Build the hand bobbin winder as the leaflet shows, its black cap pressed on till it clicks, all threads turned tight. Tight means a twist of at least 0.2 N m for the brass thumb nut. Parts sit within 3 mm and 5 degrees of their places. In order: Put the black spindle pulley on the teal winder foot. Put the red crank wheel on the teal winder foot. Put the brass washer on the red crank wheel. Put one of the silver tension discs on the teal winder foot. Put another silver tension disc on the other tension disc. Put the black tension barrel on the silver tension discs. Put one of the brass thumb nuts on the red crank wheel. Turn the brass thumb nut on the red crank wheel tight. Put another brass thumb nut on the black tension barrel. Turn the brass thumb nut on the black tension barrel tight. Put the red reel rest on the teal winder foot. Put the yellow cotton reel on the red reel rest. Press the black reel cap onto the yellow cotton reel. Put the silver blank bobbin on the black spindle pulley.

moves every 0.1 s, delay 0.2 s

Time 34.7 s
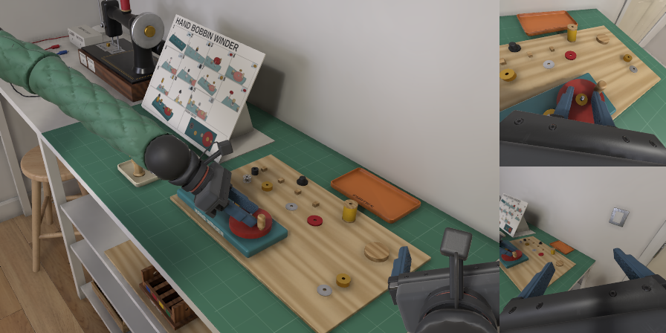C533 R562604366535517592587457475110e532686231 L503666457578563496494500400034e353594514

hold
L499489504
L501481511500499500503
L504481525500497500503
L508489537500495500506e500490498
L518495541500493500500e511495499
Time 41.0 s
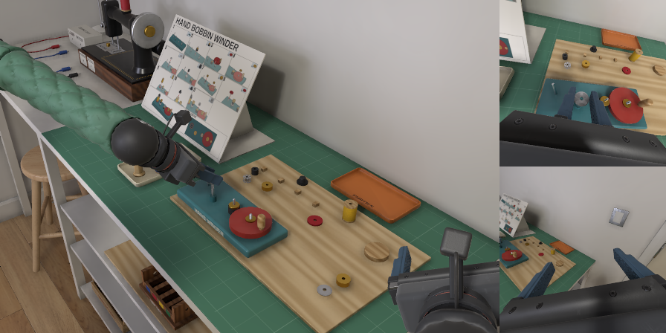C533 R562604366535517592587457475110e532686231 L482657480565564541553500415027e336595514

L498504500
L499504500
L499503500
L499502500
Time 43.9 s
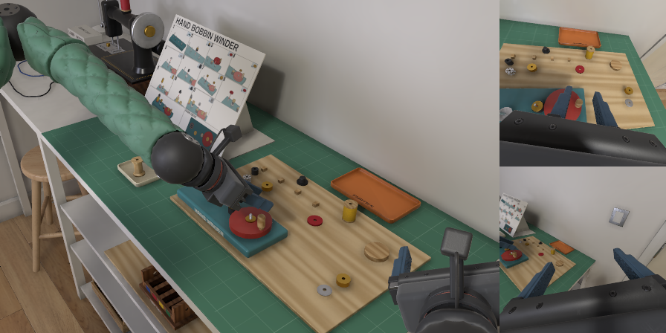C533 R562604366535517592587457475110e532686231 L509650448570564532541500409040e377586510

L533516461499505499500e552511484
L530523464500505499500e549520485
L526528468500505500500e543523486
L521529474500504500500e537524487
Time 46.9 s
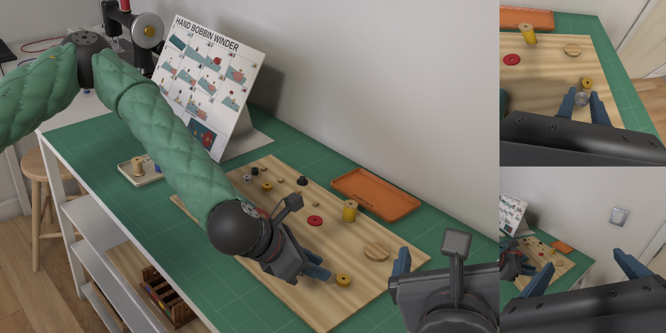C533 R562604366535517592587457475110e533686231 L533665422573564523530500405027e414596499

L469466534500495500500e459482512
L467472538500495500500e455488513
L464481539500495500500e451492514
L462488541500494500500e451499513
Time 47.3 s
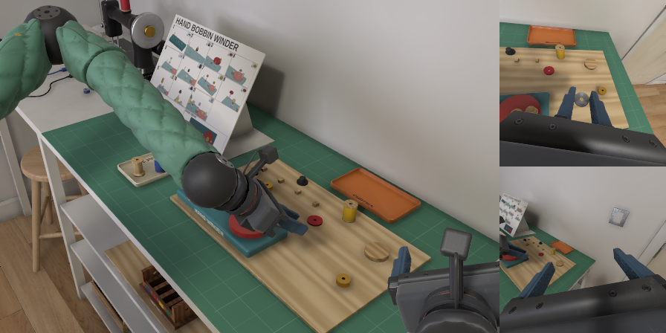C533 R562604366535517592587457475110e533686231 L521649434572564528536500407027e397585504

L462494542500494500500e450504512
L462499541500494501500e450506511
L462504542500495501500e450511509
L463507540500495500500e452513507
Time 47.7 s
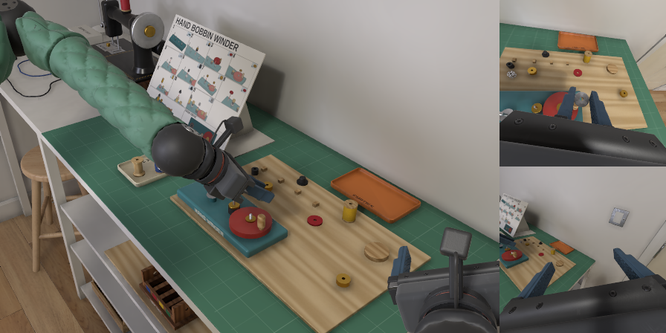C533 R562604366535517592587457475110e532686231 L506645452569564534544500410027e375583510

L464512539500495500500e453516506
L466514536500496500500e456518504
L471515531500497500500e463516502
L476515526500497500500e471514501
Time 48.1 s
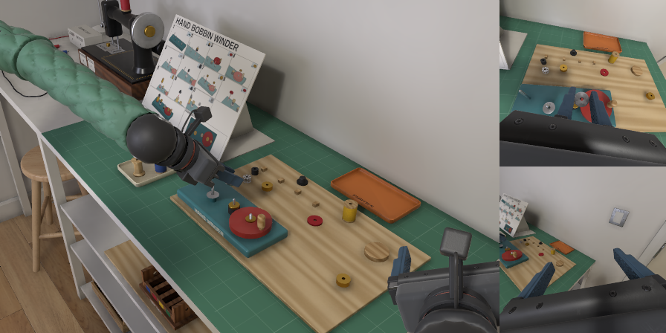C533 R562604366535517592587457475110e532686231 L491649469566564538550500413027e352588513

L483512517e482511500
L488509512e487507500
L493503507500499500500e495505500
hold
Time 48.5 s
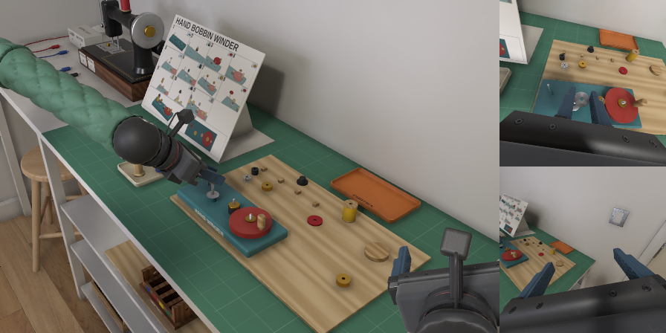C533 R562604366535517592587457475110e532686230 L483655479565564540553500415027e338594514

hold
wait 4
L499500500
L499502500
L499503500
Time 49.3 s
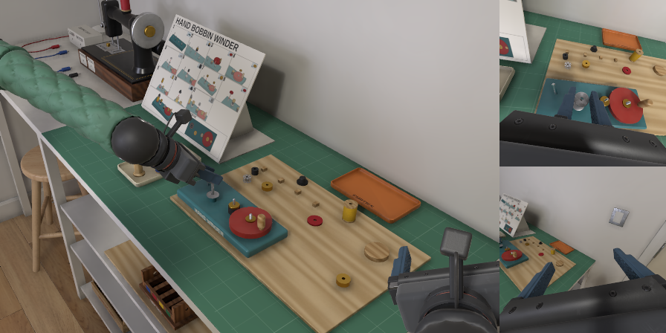C533 R562604366535517592587457475110e532686231 L482656480565564541553500415027e336595514

L499503500
L499504500
L498504500
L498504500
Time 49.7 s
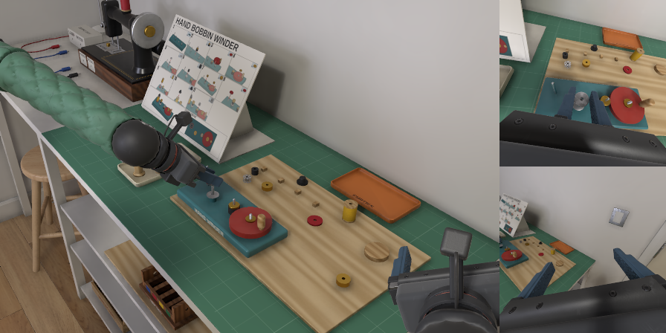C533 R562604366535517592587457475110e532686231 L482658480565564541553500415027e337596514

L499504500
L499504500
L499504500
L499504500
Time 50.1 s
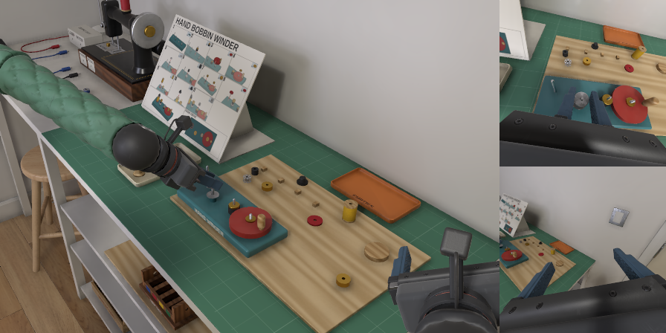C533 R562604366535517592587457475110e532686231 L482660480565564541553500415027e337597514

L499504500
L498504500e505501500
L498504500
L499504499
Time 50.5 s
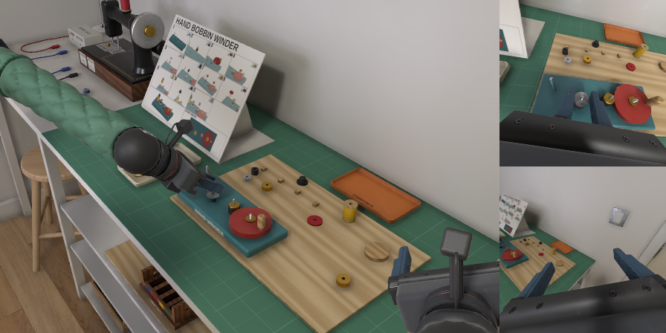C533 R562604366535517592587457475110e532686231 L482662480565564541553500415027e337599514

L499505499
L499503500
hold
hold
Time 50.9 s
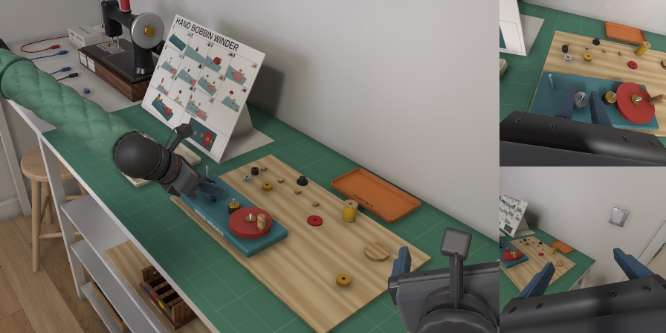C533 R562604366535517592587457475110e532686231 L482664480565564541553500415027e338599515

L499499500500500500513
hold
hold
hold
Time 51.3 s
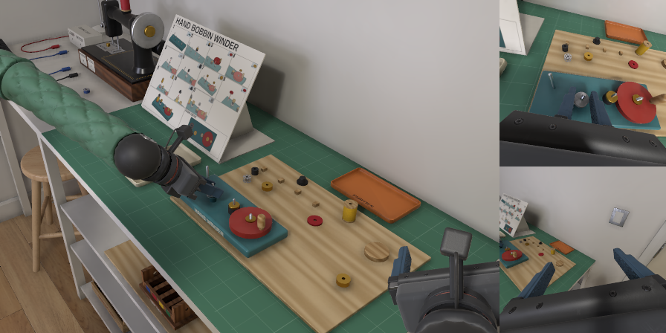C533 R562604366535517592587457475110e532686231 L482665480565564541553500415027e338599515

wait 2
L509493503
L521487507e522490500
L533484514500499501500
L538484522499498502495
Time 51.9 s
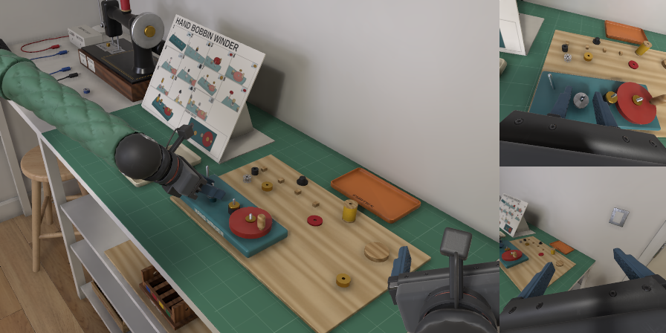C533 R562604366535517592587457475110e532686230 L483664480565564541553500415040e339599515

L535490534499498502500e529493499
L527496543499498501497e517497500
L517503548499497501500e509502501
L509510548499497501500e506506501
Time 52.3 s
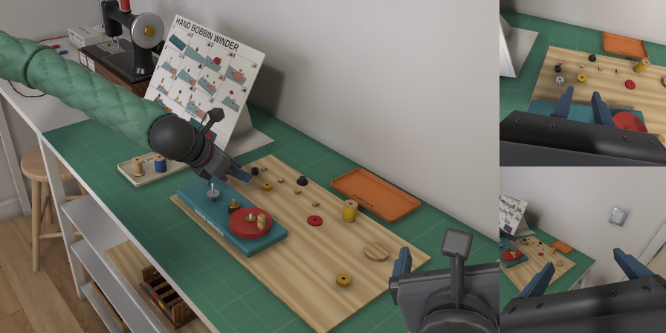C533 R563605366535517592587457475110e532686231 L498659490562567541555501417035e351594514

L504517540e505509501
L502519530500499500500
L501517521
L500511513500499500500
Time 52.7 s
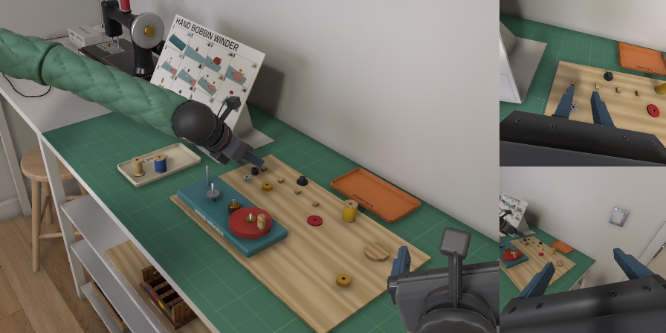C533 R562604367535517592587457475110e532686231 L504663509560568542558500418032e352595515

L499505506
hold
hold
hold
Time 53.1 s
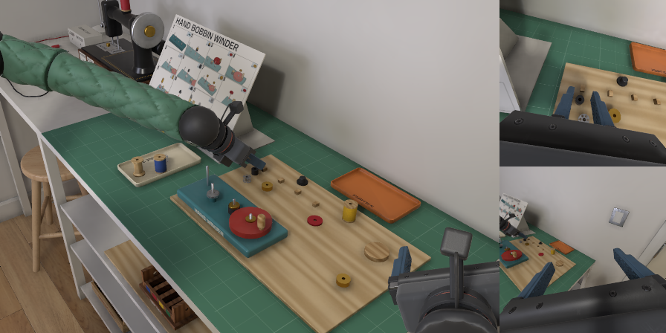C533 R562604366535517592587457475110e532686230 L505669515559568543559500419032e353598515

L498505500
L498511500499500500500
L498512500
L499508500
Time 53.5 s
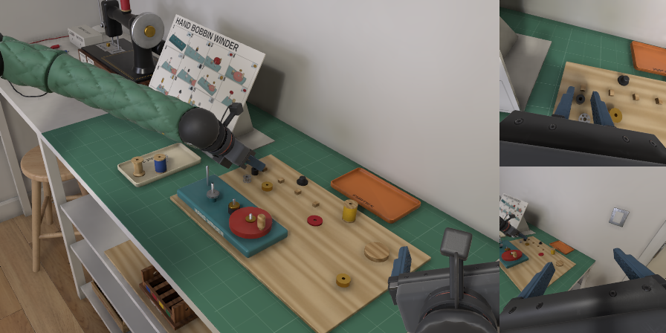C533 R562604366535517592587457475110e532686231 L505671515559569543559500419032e353599515

L499505500
hold
hold
L498499500500500500476
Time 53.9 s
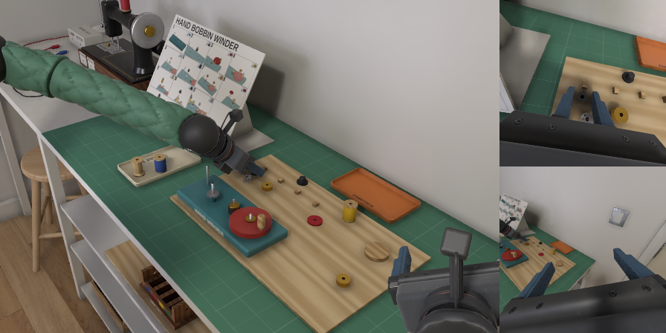C533 R562604366535517592587457475110e532686230 L505675515559569542559500419032e353602515

Le505499500
hold
hold
hold
hold
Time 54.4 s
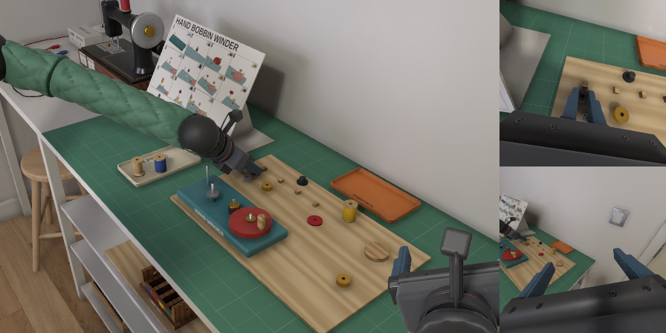C533 R562604366535517592587457475110e532686230 L505675515559569542559500419016e353601515

L497489496
L494478492
L490468487e495485498
L487463482e493482497
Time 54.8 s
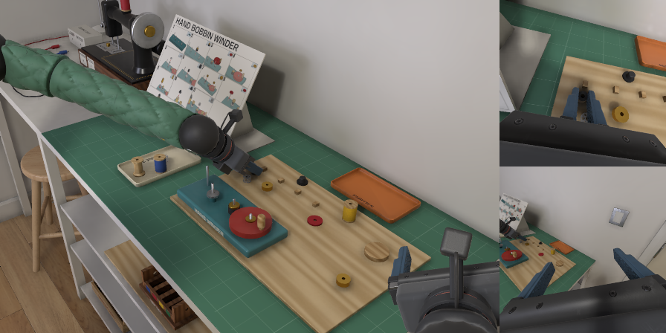C533 R562604367535517592587457475110e532686230 L505674515559569542559500419016e353601515

L484463476e491483497
L480468471500499500500e491486497
L476476466e490490498
L474488462e491496499
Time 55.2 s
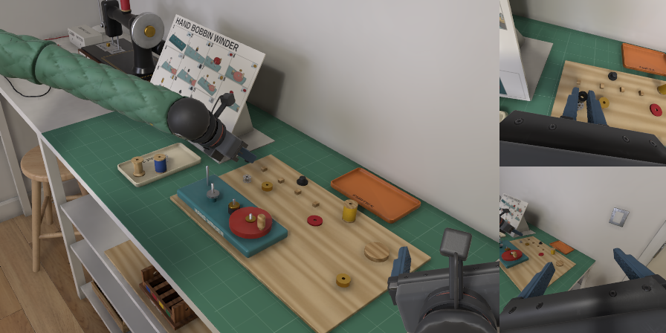C533 R562604366535517592587457475110e532686230 L500660507559569542559500419016e348594514

L474496462e494500499
L476501465e495503500
L480503470e499503500
L483504475500499501500e502503501
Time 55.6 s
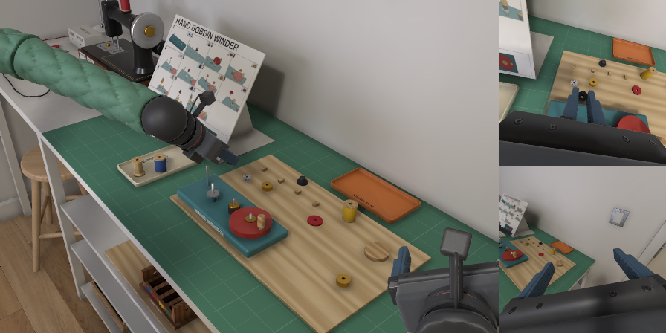C533 R562604366535517592587457475110e532686230 L489653492559568543560500420016e342591514

L487504482e503502501
L491503487500500500500e502502501
L494501493
hold
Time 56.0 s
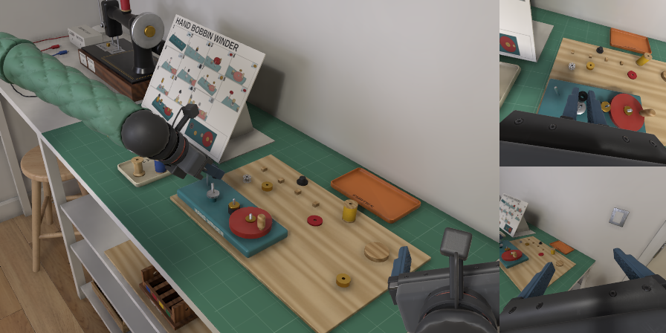C533 R562604366535517592587457475110e532686231 L482655481558569544560500420016e341591514

hold
hold
hold
hold
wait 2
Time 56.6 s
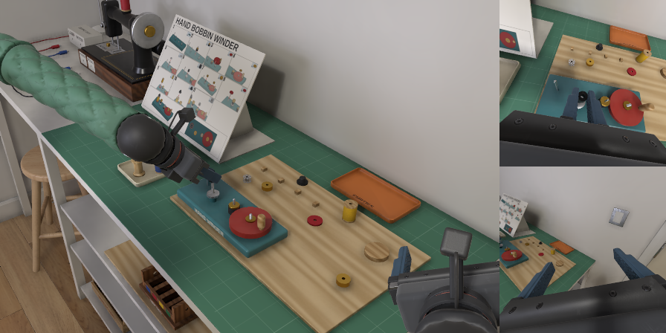C533 R562604366535517592587457475110e532686231 L481656480558569544560500420016e341591514

L498501500
L498503500
L498504500
L498504500
L499504500
L499504500
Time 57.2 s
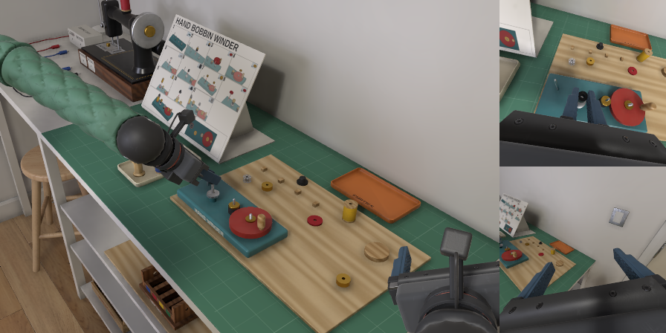C533 R562604366535517592587457475110e532686231 L481657480558569544560500420016e341592514

L499504500
L498505500
L499505500
L499505500
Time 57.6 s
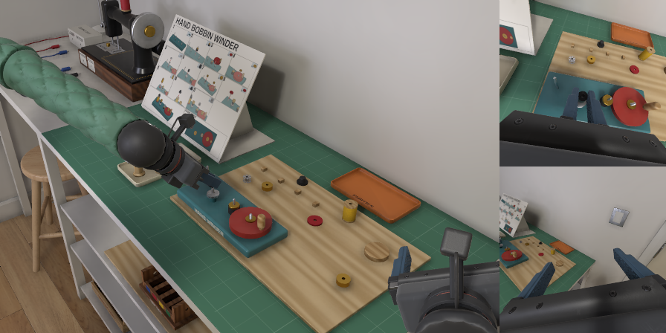C533 R562604366535517592587457475110e532686231 L481659480558569544560500420016e341594514

L499505500
L498504499
L498504499e505501500
L499503500
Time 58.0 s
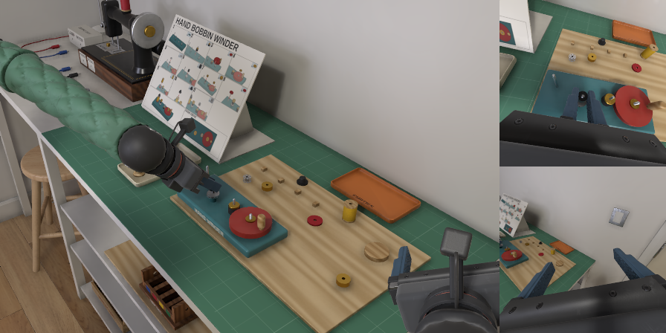C533 R562604366535517592587457475110e532686231 L481662480558569544560500420016e341596514

hold
hold
hold
L498499500499500500514
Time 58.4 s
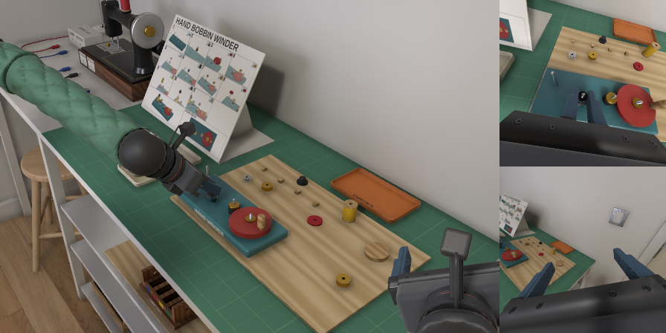C533 R562604366535517592587457475110e532686231 L481664480558569544560500420016e342596514

hold
hold
hold
hold
hold
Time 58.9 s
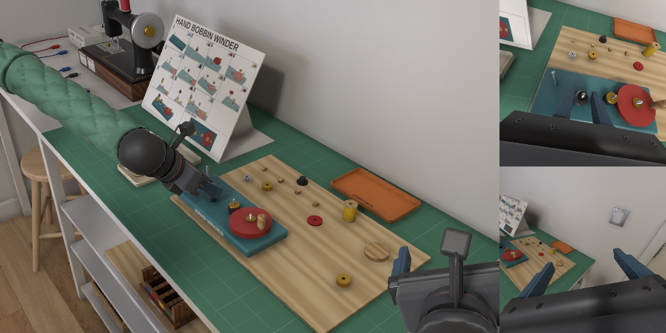C533 R562604366535517592587457475110e532686231 L481664480558569543560500420030e342596514

hold
L506496504498502503500
L514494509495504506500
L520493512493505510500
L520495513492506513503e522482498
L521495513491508514500e526482497
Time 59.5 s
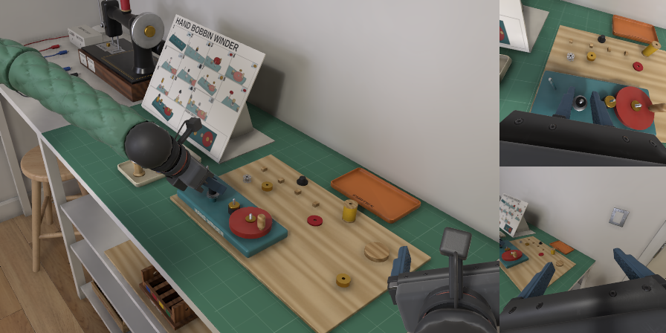C533 R562604366535517592587457475110e532686230 L484663481556573539558500418030e343594514

L521496513491508514506e529485497
L520498512491508515500
L519499512491508516503
L519501512492508515500
